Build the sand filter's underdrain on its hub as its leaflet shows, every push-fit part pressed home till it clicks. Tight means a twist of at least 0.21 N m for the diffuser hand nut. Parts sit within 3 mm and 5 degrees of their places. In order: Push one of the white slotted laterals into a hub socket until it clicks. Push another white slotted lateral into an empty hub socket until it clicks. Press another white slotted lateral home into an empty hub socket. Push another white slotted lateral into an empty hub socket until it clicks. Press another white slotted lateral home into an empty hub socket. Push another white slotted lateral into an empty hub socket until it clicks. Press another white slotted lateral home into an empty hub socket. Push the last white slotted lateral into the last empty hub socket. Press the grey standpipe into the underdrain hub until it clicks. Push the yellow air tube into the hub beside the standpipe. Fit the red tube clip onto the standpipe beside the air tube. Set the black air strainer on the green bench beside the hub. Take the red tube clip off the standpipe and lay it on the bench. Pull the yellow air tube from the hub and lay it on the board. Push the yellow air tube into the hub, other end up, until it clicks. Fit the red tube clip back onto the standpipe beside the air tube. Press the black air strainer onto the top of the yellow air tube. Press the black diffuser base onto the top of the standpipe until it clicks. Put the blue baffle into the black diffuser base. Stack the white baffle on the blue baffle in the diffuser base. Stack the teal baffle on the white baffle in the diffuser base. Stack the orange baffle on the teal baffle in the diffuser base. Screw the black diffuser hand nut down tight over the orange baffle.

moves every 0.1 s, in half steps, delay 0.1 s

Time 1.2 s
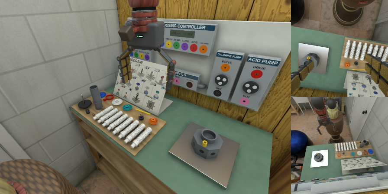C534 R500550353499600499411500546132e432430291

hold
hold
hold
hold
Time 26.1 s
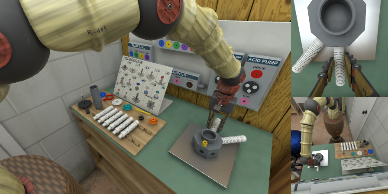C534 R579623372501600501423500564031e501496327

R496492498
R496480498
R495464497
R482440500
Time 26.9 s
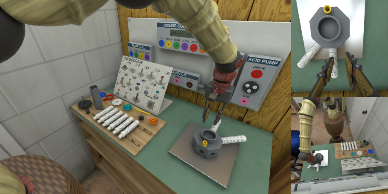C534 R566608373502600501423501564031e491479325

R373490509
R371504508
R373510509
R371514508
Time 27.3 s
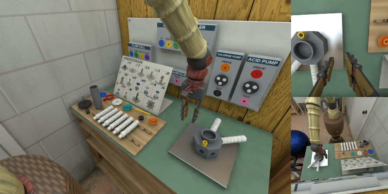C534 R541608375501600501423501564031e478468326

R371514508
R371514508
R373514509
R374514507
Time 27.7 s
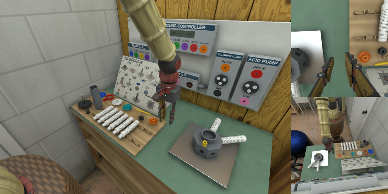C534 R515611376502600500423501564031e466462327

R374514507
R371514508
R373512509500500504500
R383512507
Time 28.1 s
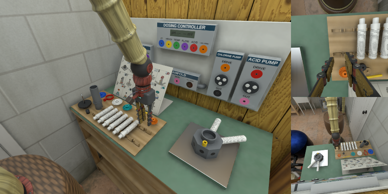C534 R490615378501600500423501564031e454458330

R399512506
R422508504
R447504503
R475500501
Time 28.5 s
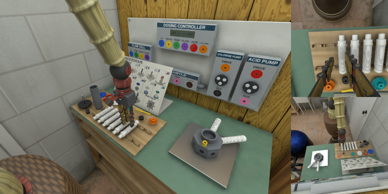C534 R473617379501600500423501564031e446457332

hold
hold
hold
hold
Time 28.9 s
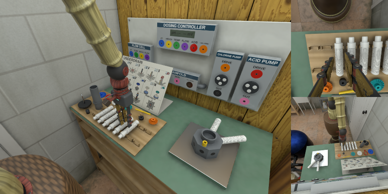C534 R472617379500600500423500564031e446457332

hold
hold
R502498496
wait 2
R502496496
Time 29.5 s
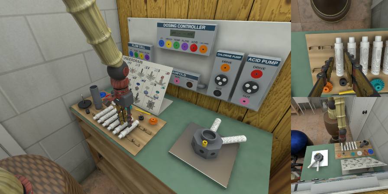C534 R472617379500600500423500564031e446457332

hold
hold
R503520499
R502542501
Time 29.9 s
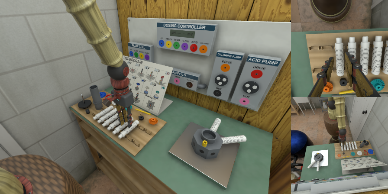C534 R473618379500600500423500564031e446458333

R503550499
R502540501
R501528498
R498520495
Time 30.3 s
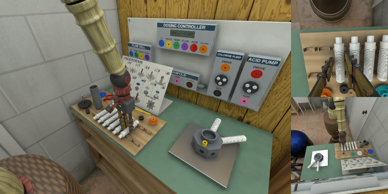C534 R473628379500600500423500564031e449464338

R499510497
hold
hold
hold
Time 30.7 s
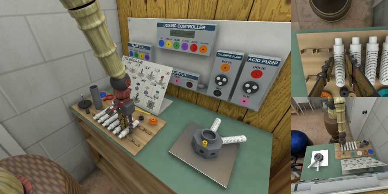C534 R473629379500600500423500564031e450466339

R501496498501500498487
hold
hold
hold
